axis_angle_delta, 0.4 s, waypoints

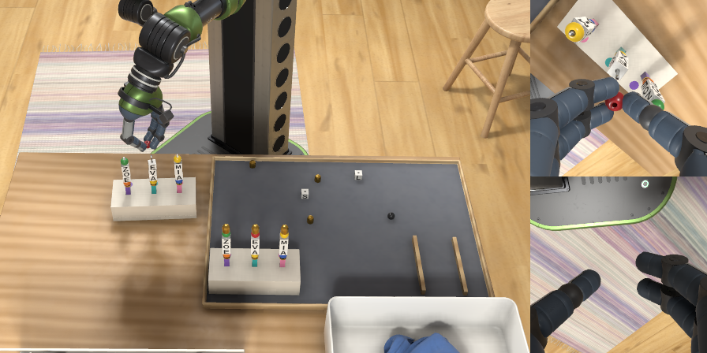R 73 -199 641, 0 -1 -100, 100 0 0, 27, tips 0 -23 145, 12 22 147, -12 22 147. L 597 312 1009, 0 1 -100, 99 -13 0, 3, tips 0 11 146, 12 -8 146, -12 -11 147. Base. Camera 1330 1181 2102, -54 -42 -73, -63 78 2

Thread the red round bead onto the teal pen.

right position: 0.0 0.0 0.0; gripper: 2.7; thumb: 0.0 0.0 0.0; index: 0.0 0.0 0.0; middle: 0.0 0.0 0.0
left position: 0.1 0.9 -0.7; rotation: 0.90 0.43 0.01 0.1; gripper: 0.1; thumb: 0.0 -0.6 -0.3; index: 0.0 0.4 -0.1; middle: 0.0 0.7 -0.3
base: 0.0 0.0 0.0
